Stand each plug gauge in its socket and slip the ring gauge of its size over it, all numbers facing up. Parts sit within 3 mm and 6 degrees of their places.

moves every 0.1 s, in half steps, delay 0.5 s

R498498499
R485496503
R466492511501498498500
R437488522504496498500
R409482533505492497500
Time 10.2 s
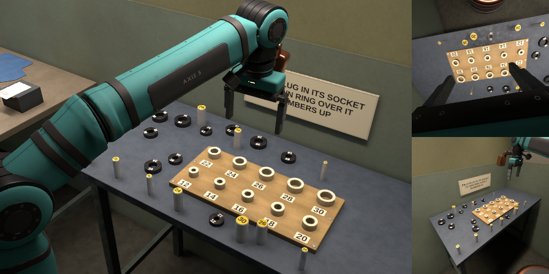C536 R521641447500600500413500550110

R388480542505490497500
R376478548505490497500
R369478550507490498500
R367476551508490499500
R365476552508490499500
R365476552508490499500
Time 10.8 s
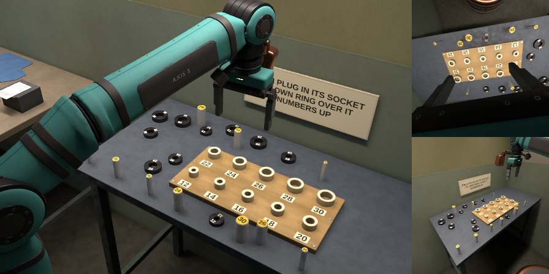C536 R511640451501600502412500548110

R365476552507490498500
R367476551507490498500
R369476550507490498500
R373478548508490499500
R388480542508490499500
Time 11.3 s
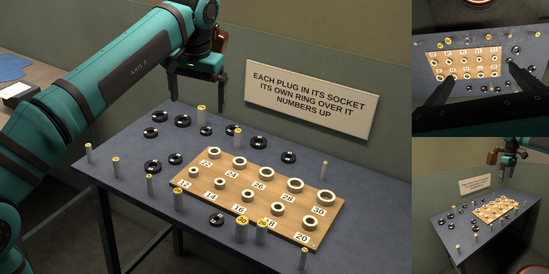C536 R484635462503600506409500541110

R409484533
R440488522504496501500
R467494513
hold
hold
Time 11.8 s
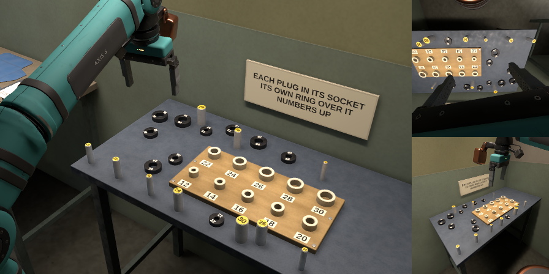C536 R458631473505599511406501535110

hold
hold
hold
R500496497
R498496496
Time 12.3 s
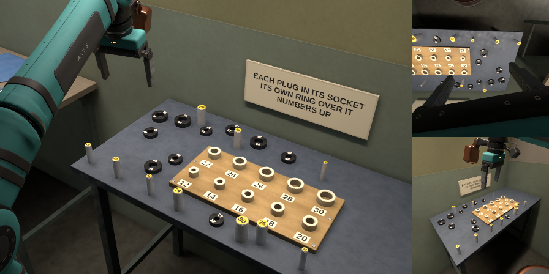C536 R448629477505599513405500532110

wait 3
R500500497
R496516502500502500500
R489538507497508500500
R480568515496514502500
R472592519493518502495
R469610524493520502500
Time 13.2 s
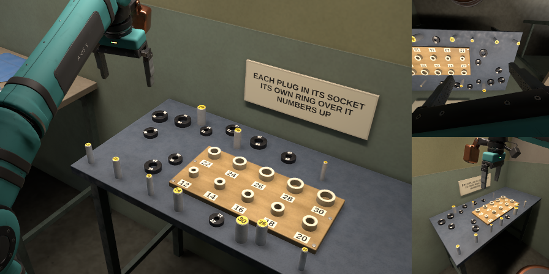C536 R448629477505599513405500532110

R465618526493522502495
R463624527495524503500
R463626527495524503495
R463626527495524503500
R462624529493524505495
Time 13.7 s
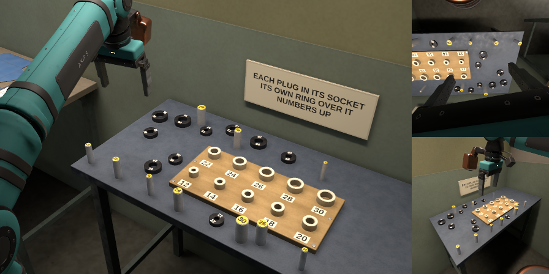C536 R445641480505599510408500539105

R462624529493524505500
R463624527495524506495
R466618524496522505500
R471610521496520505495
R479588514498514503500
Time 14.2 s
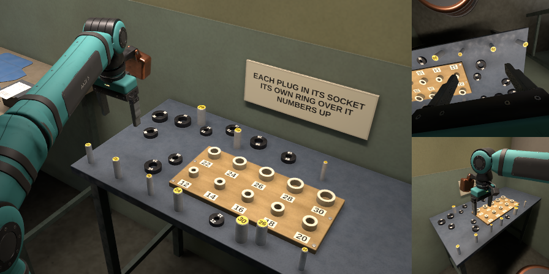C536 R437667486504600505416501554090

R485566509499508502495
R492536504
R497516500500502500495
hold
R501498498500500500495
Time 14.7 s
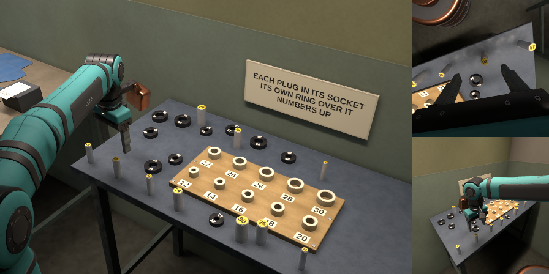C536 R430692491501600500426500567080

hold
R500496497500500500495
R500498497
R500510497502500501495
R501526498
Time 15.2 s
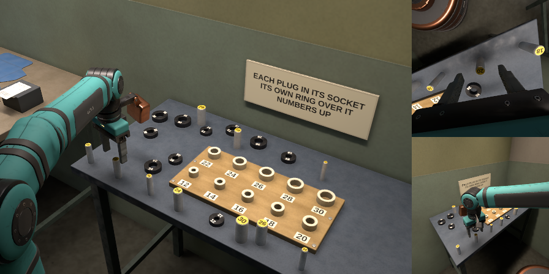C536 R429699492500600500428500569065

R501544498500500500495
R501552498
R500544497500500500495
R500528497
R500512497502500501495
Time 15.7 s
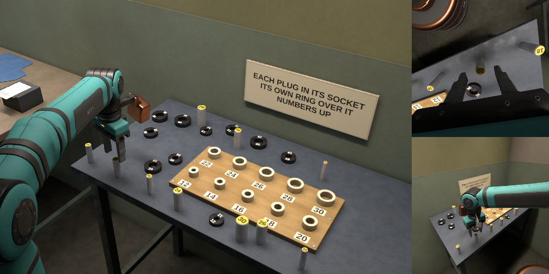C536 R429700492500600500428500569055

hold
R500498497500500500495
R500498497
R500498497501500498495
hold
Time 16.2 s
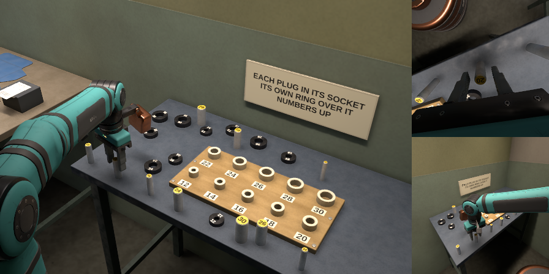C536 R429708492500600500428500569040

R501498498500500500495
hold
R501498498500500500495
hold
R500496497500500500495
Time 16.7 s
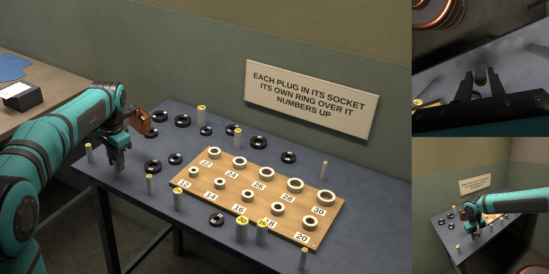C536 R429709492500600500428500569030

hold
hold
hold
hold
hold
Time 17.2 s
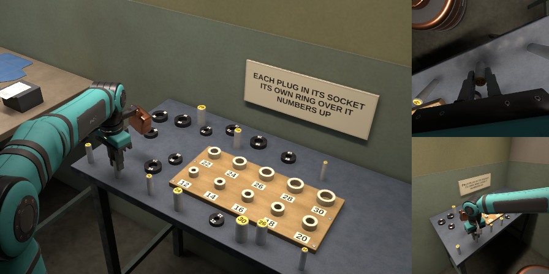C536 R429709492500600500428500569021

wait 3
R502480497
R504462495
R511434493
R519412489
R536400483500498500500
R551400477500496500500
R575420470500494500500
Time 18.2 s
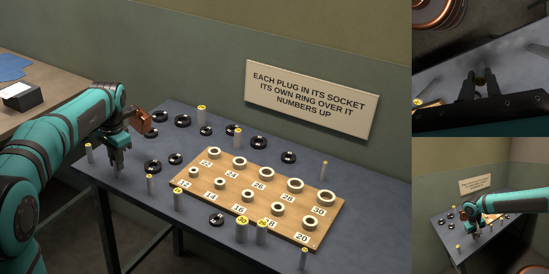C536 R429708492500600500428500569021

R591442462500494500500
R610466454501494498500
R619484448501494498500
R626494446500492497500
R629498446498492499500
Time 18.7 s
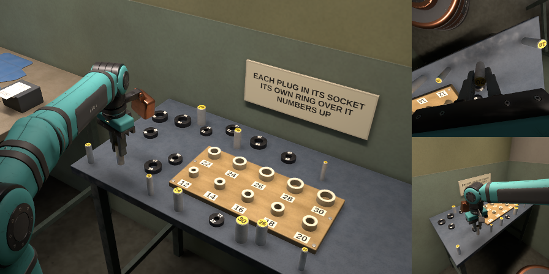C536 R436690490500600500427500568021

R630498447498492499500
R630498447500492500500
R632498445500492497500
R630498444500492497500
R630500444500492497500
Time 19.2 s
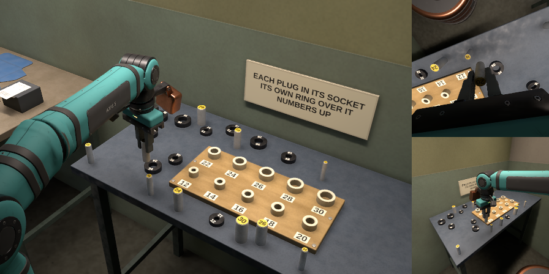C536 R458685480500600500424499565021

R629502446498492499500
R630506447498492499500
R630508447498492499500
R630510447501492498500
R629510446501492498500
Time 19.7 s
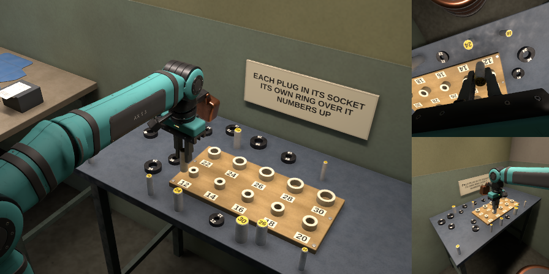C536 R485685469500600500420500560021

R627514447501492498500
R627514447498492499500
R627514447498492499500
R629514446498492499500
R629512446498492499500
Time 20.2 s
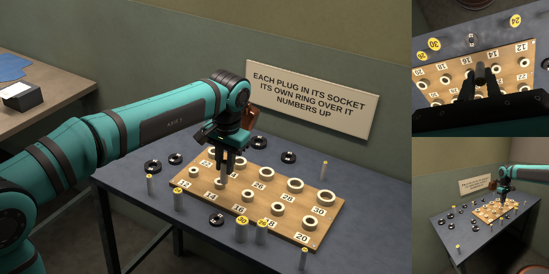C536 R512686459500600500417499556021

R625514448498492499500
R615518453
R598524460500494497500
R571526471
R543524480
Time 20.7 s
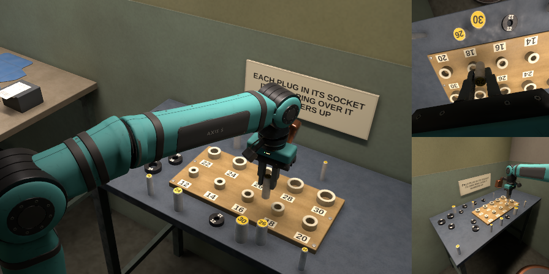C536 R538689448499600501414499551021

R520516490500498500500
hold
hold
hold
hold
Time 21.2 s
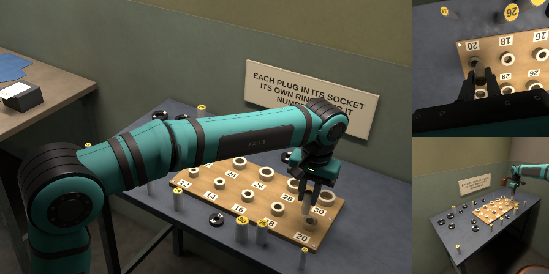C536 R560694439500600500412500547021

hold
R497498500
R496498502
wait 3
R496500499
R494504501
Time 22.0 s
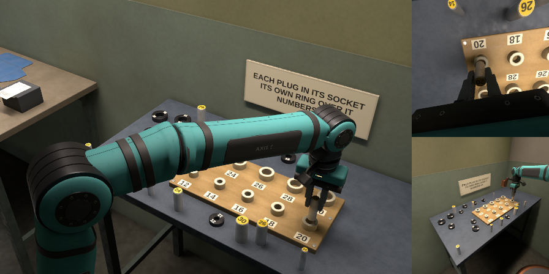C536 R561696439500600500412500547021

R494510501
R496514499
R498518499
R498522499
R497522500
R496522499
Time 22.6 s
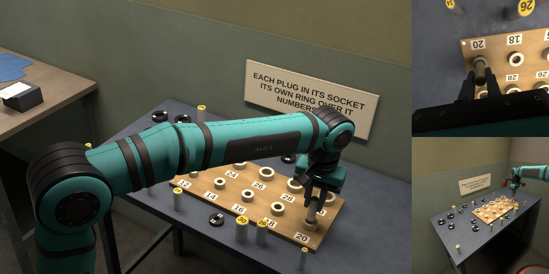C536 R561697439500600500411500547021

R497516500
R497510500
R498504499
hold
hold
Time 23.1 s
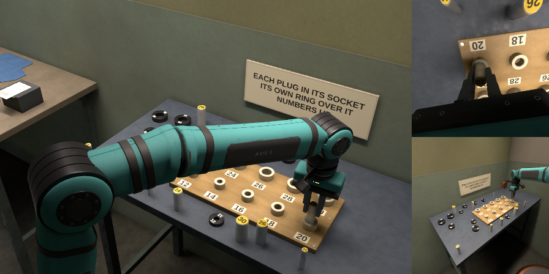C536 R561702439500600500411500547021

R496500499500500500514
hold
hold
hold
hold
hold
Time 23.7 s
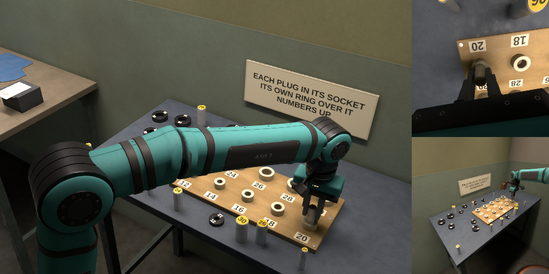C536 R561704439500600500411500547021

R498482499
R498464499
R498442493
R492430484500502500497
R485436460500504500500
R476448436500506500500
R467474406500510500500
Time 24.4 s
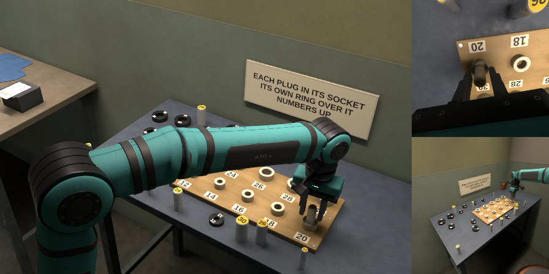C536 R561703439500600500411500547035

R461498388500512500500
R460518385498512499500
R464530396498510499500
R474534423498508499500
R482530448
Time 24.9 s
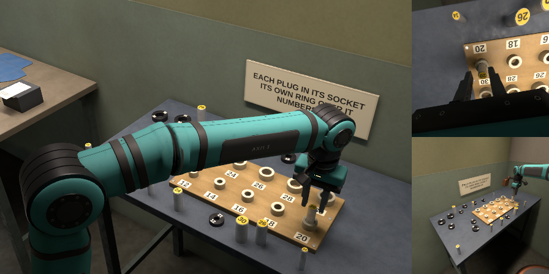C536 R559692432500600500413499549032

R490520474
hold
hold
hold
R497512498
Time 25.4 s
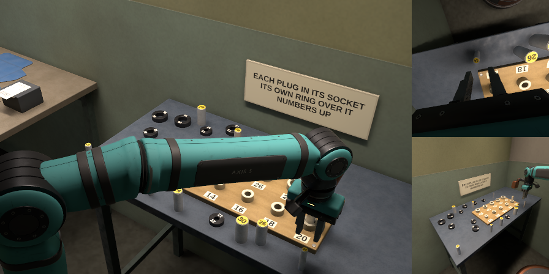C536 R552696412500600500416500555032

R497528498
R496546499
R497552500500500500495
R497542500
R498528499500500500495
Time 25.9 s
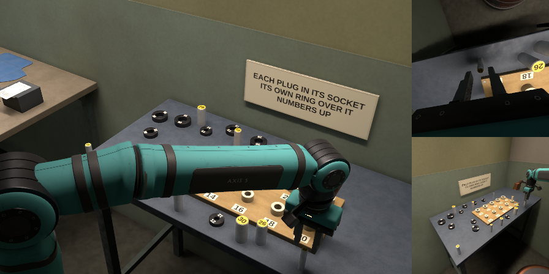C536 R551699409500600500417500555032

R498512499500500500494
hold
R497498500
R497496500500500500495
hold
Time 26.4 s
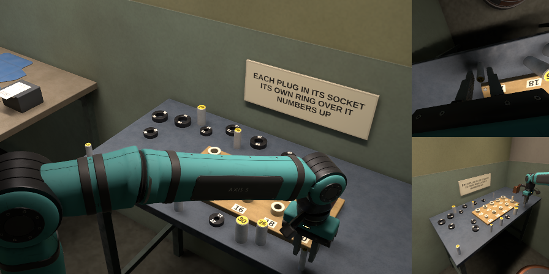C536 R551708409500600500417500555022

R497498500500500500495
hold
hold
R498498499
R498498499501500498496
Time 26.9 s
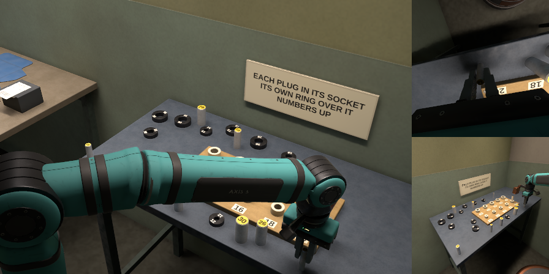C536 R551709409500600500417500555016

R498498499501500498505
hold
R496498499500500500500
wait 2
R497484500
R496466502
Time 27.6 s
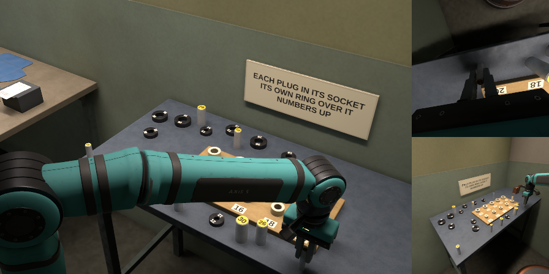C536 R551709409500600500417500555014

R490436510
R484416518
R474402533
R465402544
R454418563
R442438577500498500500
R433464592
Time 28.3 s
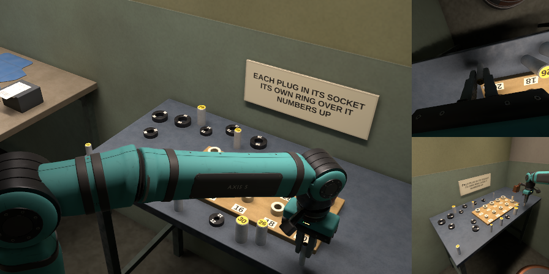C536 R551703410500600500417500555014

R427482600
R422494606502498501500
R421500608
R421504608502498501500
R421510608502498501500
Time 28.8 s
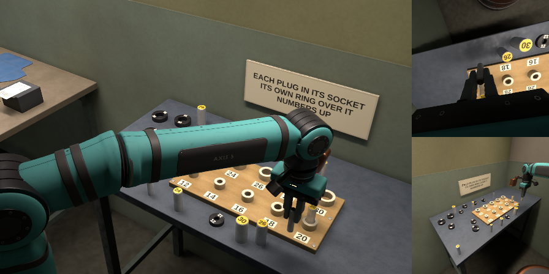C536 R541686424500600500416501555014

R421514608
R421520608502498501500
R422522609
R425524606500496500500
R430526595
